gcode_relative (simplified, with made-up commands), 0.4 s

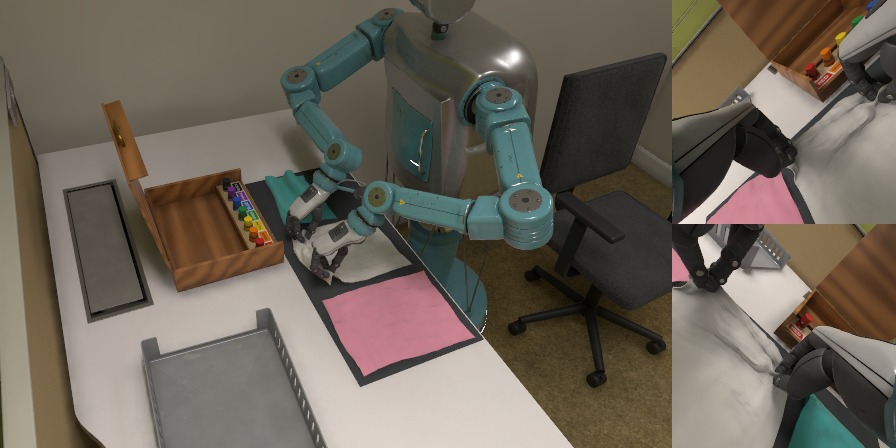R 497 115 15, 1 4 -100, 100 7 2, 0, tips 14 41 122, 18 54 124, 4 54 123. L 507 267 48, 1 -4 -100, -100 7 -2, 0, tips 13 -39 122, 21 -43 123, 4 -51 122. Base. Camera 917 1073 955, -35 -67 -65, -90 42 5

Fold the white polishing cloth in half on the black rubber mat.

T1 G91 G1 X0.3 Y0.3 Z1.1
T1 M100 (thumb) -0.2 1.9 -0.4
T1 M100 (index) -0.5 -1.0 0.3
T1 M100 (middle) 0.5 -1.3 0.3
